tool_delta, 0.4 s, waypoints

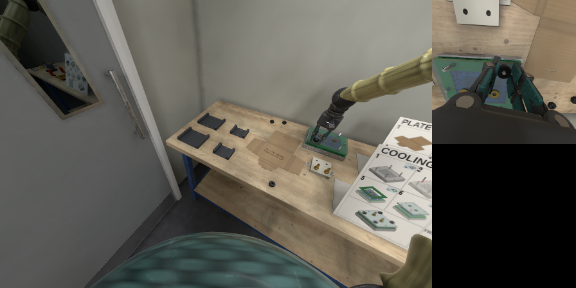R 545 516 577, -1 100 1, -69 -1 72, 25. Base. Camera 597, 0 70 72, 100 0 0

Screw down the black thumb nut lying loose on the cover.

R500500500501499610494 B500500500
